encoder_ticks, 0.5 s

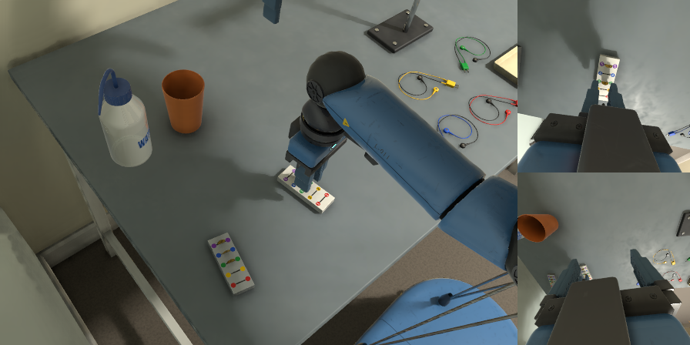R joints -24 54 39 0 -93 24, 657 45 223, 0 0 -100, 0 -100 0, 94. L joints -6 5 87 0 -92 11, 465 174 46, 0 0 -100, 8 -100 0, 20. Torso joints 790. Camera 228 581 707, 37 -43 -82, -69 -72 7
1771,2660,2490,2048,994,2325,94,1977,2106,3034,2046,1001,2169,20,790

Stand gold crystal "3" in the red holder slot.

1771,2660,2489,2048,995,2325,94,1974,2109,3020,2046,1013,2179,20,790
